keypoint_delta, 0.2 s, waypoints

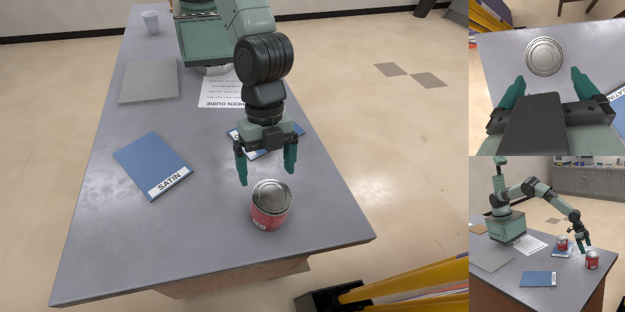R 68 387 260, 10 93 -34, -96 0 -28, 94. Camera 1449, 0 79 62, 100 0 0

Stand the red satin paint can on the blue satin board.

R501502499500500500500500500
